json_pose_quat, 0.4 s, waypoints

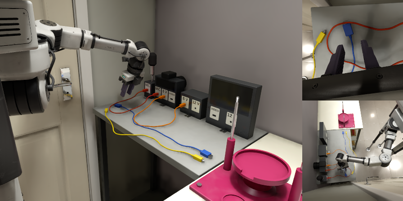R 806 198 81, 3 41 -91, 100 -6 1, 33. Base. Camera 1 -508 443, 77 54 -35, 58 -82 2
{"arm": {"position": [0.806, 0.198, 0.081], "rotation": [0.143, -0.710, -0.671, -0.155], "gripper": 0.033}, "base": [0.000, 0.000, 0.000]}

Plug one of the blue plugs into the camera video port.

{"arm": {"position": [0.801, 0.210, 0.080], "rotation": [0.150, -0.677, -0.706, -0.147]}}
